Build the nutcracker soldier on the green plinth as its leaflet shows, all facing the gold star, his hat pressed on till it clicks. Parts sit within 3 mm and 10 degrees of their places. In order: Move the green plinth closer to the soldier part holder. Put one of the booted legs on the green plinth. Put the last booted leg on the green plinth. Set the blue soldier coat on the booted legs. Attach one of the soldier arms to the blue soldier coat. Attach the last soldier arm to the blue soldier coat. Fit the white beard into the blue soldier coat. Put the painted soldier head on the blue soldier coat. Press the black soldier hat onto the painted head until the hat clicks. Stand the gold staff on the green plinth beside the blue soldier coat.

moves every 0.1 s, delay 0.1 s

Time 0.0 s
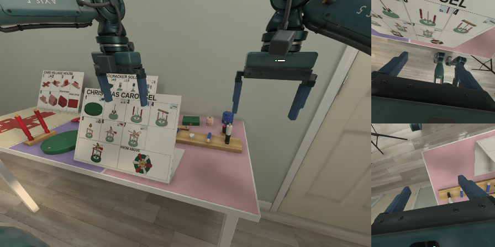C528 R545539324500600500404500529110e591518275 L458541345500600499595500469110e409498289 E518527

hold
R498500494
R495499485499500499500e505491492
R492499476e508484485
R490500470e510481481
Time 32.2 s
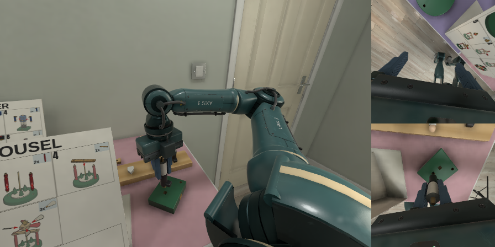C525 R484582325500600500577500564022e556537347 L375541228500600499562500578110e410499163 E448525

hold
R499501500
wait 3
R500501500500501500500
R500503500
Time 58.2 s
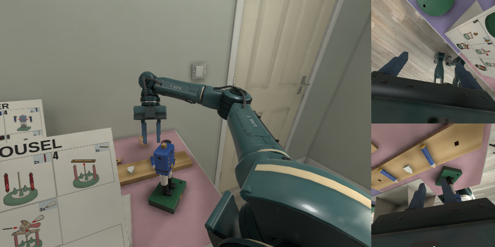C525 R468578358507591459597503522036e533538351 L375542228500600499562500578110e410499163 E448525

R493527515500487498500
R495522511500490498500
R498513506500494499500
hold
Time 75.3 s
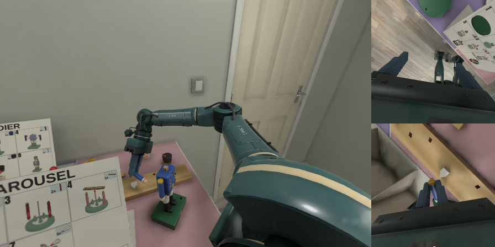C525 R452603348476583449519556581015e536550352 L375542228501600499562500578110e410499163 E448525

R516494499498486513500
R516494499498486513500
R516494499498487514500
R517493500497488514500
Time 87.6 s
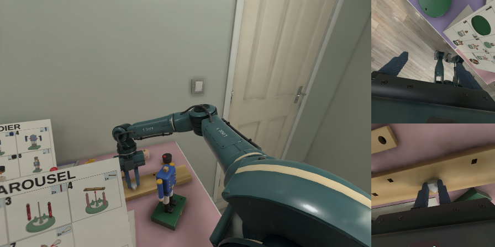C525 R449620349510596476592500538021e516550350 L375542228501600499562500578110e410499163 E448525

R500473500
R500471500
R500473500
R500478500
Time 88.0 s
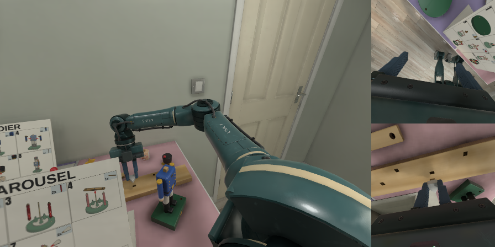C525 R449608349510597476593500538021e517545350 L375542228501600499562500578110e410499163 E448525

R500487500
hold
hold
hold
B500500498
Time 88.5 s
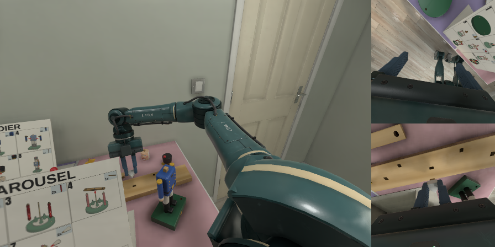C525 R449605349510596476593500538021e517544350 L375542228501600499562500578110e410499163 E448525

B500500494
B500500487
B500500480
B500500473
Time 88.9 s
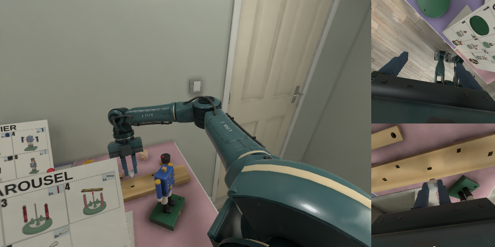C525 R449605349510596476592500538021e518544350 L375542228501600499562500578110e410499164 E448525

B499500466
B499499460
B499499454
B500500448
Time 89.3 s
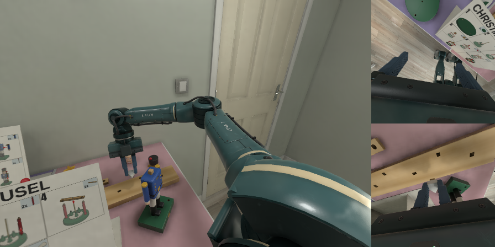C525 R449605349510596476593500538021e519544350 L375542228501600499562500578110e409499165 E448525

B499500443
B499500437
B499499432
B499499429
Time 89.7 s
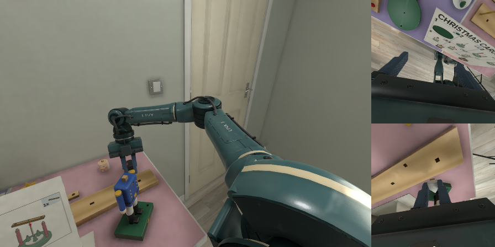C525 R449605349510596476592500538021e520544350 L375542228501600499562500578110e409499165 E448525

B499499426
B499500422
B499500419
B499499416
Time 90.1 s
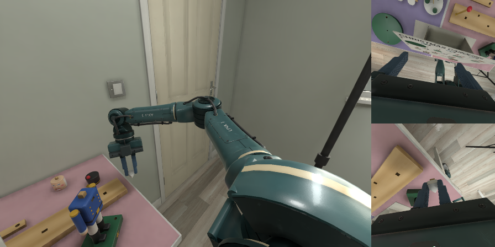C525 R449605349510596476593500538021e521544350 L375542228501600499562500578110e408499166 E448525

B499499416
B499499414
B499500414
B499500415
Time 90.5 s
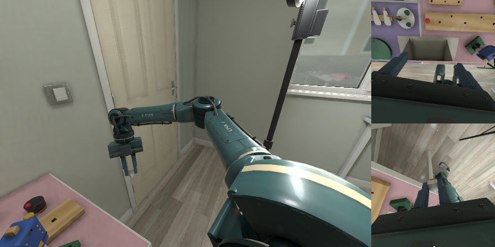C525 R449605349510596476593500538021e521544350 L375542228501600499562500578110e408499166 E448525

B499500414
B499499415
B499499418
B499499421
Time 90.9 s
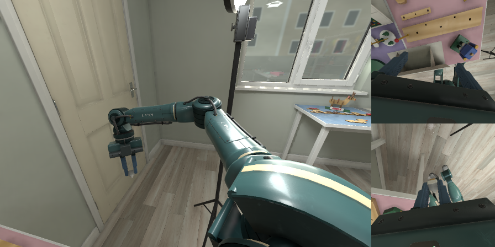C525 R449605349510596476593500538021e521544350 L375542228501600499562500578110e409499166 E448525

B499500424
B499500426
B499499431
B499499435
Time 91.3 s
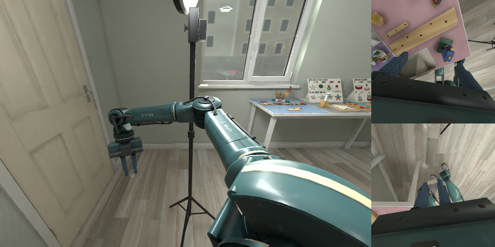C525 R449605349510596476593500538021e520544350 L375542228501600499562500578110e409499165 E448525

B499499441
B500500446
B500500451
B499500457
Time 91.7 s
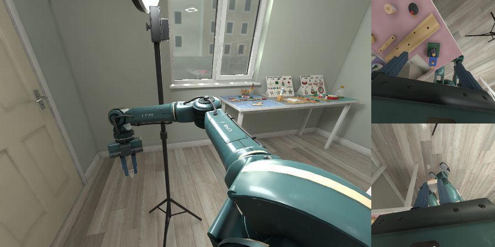C525 R449605349510596476593500538021e519544350 L375542228501600499562500578110e409499164 E448525

B499500464
B500500471
B500500477
B500499484
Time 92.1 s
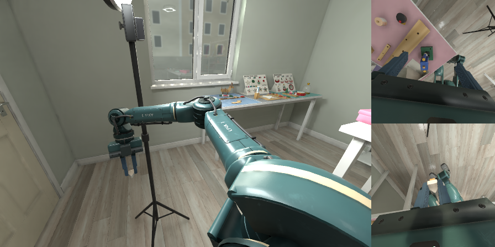C525 R449605349510596476593500538021e518544350 L375542228501600499562500578110e410499163 E448525

B500500490
hold
hold
hold
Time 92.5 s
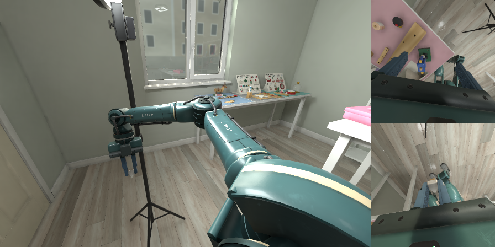C525 R449605349510596476592500538021e517544350 L375542228501600499562500578110e410499163 E448525

hold
hold
E508501
E526503
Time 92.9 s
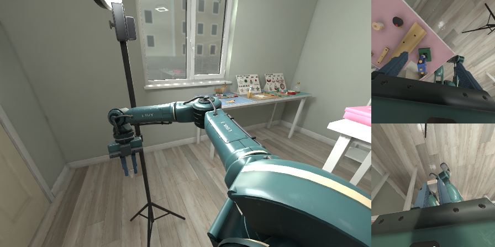C525 R449605349510596476593500538021e517544350 L375542228501600499562500578110e410499163 E448525

E551505
E579508
E605510
E629513
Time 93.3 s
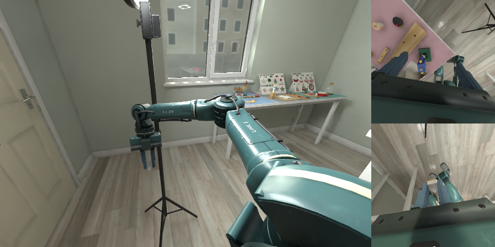C527 R478604357504596474599500516021e545543343 L379542256500600499578500562110e398498185 E461526

E648515
E664516
E674517
E678517
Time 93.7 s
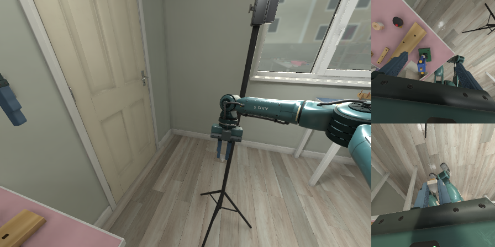C530 R560603346488596476589500455021e605542295 L420540323500600499600500504110e393497253 E498530

E677517
E669517
E657516
E639514
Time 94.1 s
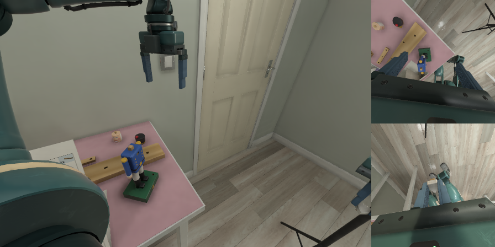C534 R625601273475596491534500406021e624540205 L508539352499600500576500435110e441495319 E541534

E617511
E592509
E564506
hold
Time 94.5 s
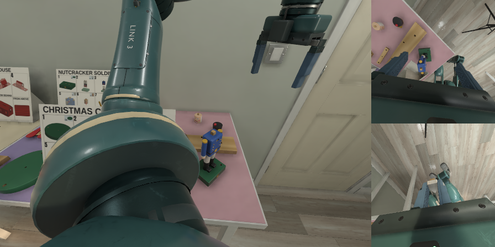C537 R633600208474596504485500401021e599539149 L567537334499600500535500406110e493494337 E569537

hold
hold
hold
hold
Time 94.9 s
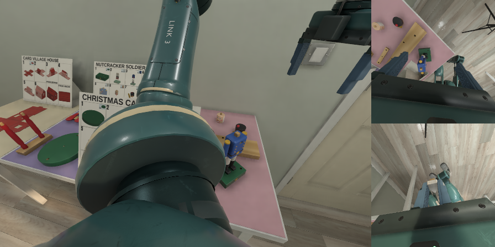C538 R631600197474596506477500403021e592539141 L576537328499600500527500404110e502494337 E574537

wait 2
R497496505502497500500 L489508499500502500460e491508510
R493492511505494500500 L478517498500504500460
R489489518509491500500 L467527498500506499460
R486488522511489500500 L462533497500507500460
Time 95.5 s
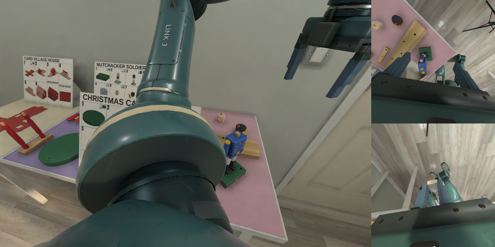C538 R629598200474596509483505402021e592538140 L570542327499600500523500403090e494499343 E574537

R483490525512487500500 L458536496500508500460
R481491528512487500500 L456534497500508500460
R480493529512487499500 L456532498500507500460
R480494529513486498500 L459530498500507501460
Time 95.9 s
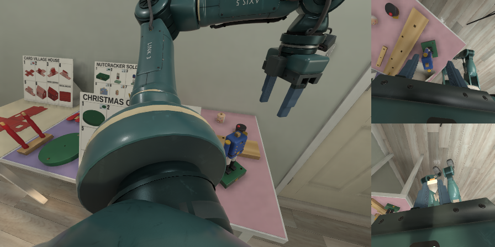C538 R622593211472594520501522402021e592540140 L551557326501600500512500401054e479514352 E574537

R480495528513487498500 L467528499500506501460
R480494527513487498500 L477523500500505501460
R480495528513487497500 L488514501
R480495528513487497500
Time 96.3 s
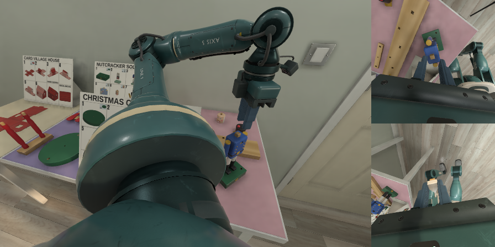C538 R613591223469590532521539410021e592542140 L539568325501600500504500400018e473533357 E574537

R480495527513488496500
R480496526513488496500e502504504
R480495527513488496500
R480495527513488495500 L500500500
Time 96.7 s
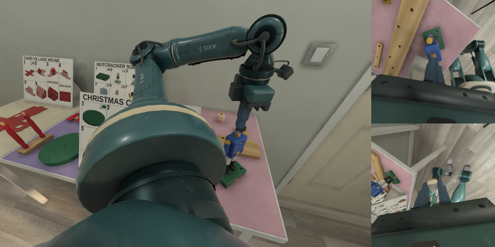C538 R604589235468585542539553425021e593544142 L539568325500600500504500400000e473532357 E574537

R479495527513488495500
R479495526513488495500
R479496527513488494500
R480496527513488494500
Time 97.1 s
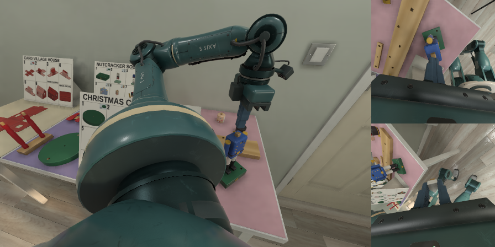C538 R595587246465578552556562444021e594548146 L539568325500600500504500400000e473532357 E574537

R480496527513488494500
R480496527513489494500
R479496526514489493500
R480496526514489493500
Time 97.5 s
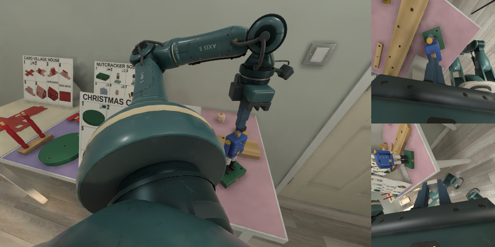C538 R586585258463571560569564467021e596552151 L539568325500600500504500400000e473532357 E574537

R480496526513490493500
R480496527513490493500e504506518
R479496527514490492500e503508518
R479496527514490492500e502512519
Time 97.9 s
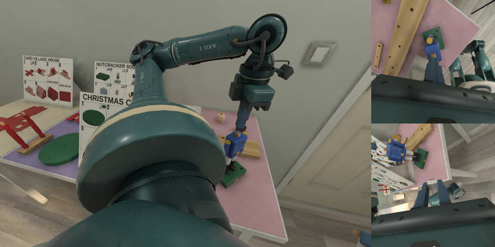C538 R578583269460563567579560492021e598555158 L539567325500600500504500400000e473531357 E574537

R480496527514490492500e502511520
R480497527514491492500e501513521
R480497527514491492500e500514522
R480497527514491492500
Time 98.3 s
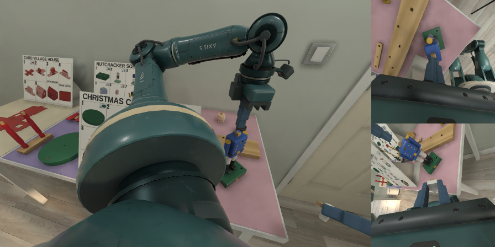C538 R569582281457553573586549515021e598561167 L538568325500600500504500400000e473532357 E574537

R480497528514492492500
R480497528514492492500
R481497527514493492500
R481498527514493491500
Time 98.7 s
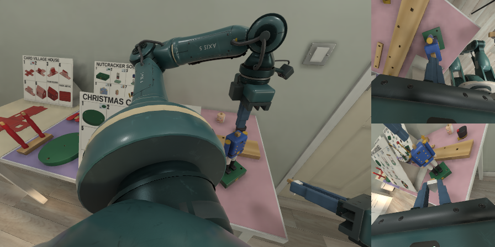C538 R560581293453543577587534535021e597567178 L539568325500600500504500400000e473532357 E574537

R481498528515493491500
R481498529515494491500
R482498528514495492500
R482498526513495492500
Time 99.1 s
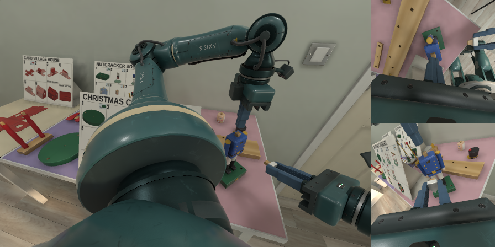C538 R552580305450532580586513549021e593574189 L539568325500600500504500400000e473532357 E574537

R484498524510496494500
R486499522506498496500
R492500513
R497500505
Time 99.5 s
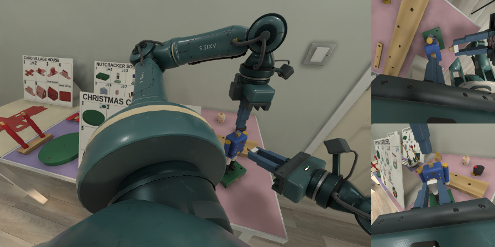C538 R545579314448526581584500554021e589577197 L539568325500600500504500400000e473532357 E574537

hold
hold
L500508500
L500516501
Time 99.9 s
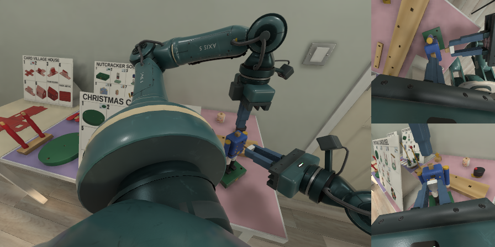C538 R545579315449526582585500553021e589577197 L539569325500600500504500400000e473533357 E574537

L500518501
L500514500
L500508499
hold
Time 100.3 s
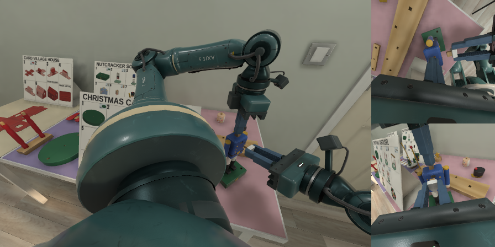C538 R545579315449526582585500553021e590577198 L539574325500600500504500400000e473537358 E574537

hold
R498501505
R497501509500501499500
R496501509
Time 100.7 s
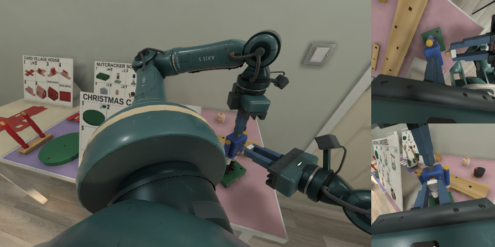C538 R544579317449526582585500553021e589576199 L539574325500600500504500400000e473537358 E574537

R498501505
R499501503
R499500503
R498500505
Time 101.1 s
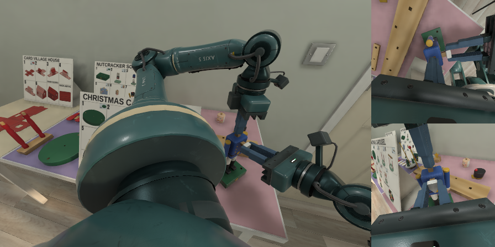C538 R544579318450527582585499553021e589576201 L539574326500600500504500400000e473537358 E574537

R497500505
R497500505
R497500505
hold
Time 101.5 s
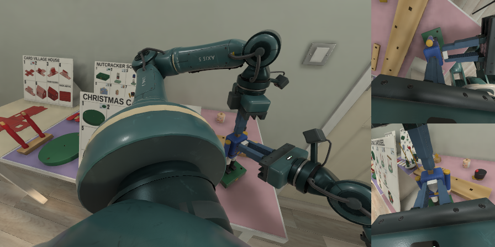C538 R542579320450527582585499553021e588576203 L539574325500600500504500400000e473537358 E574537

hold
hold
R500500501500500500514
R500500501500500500513
hold
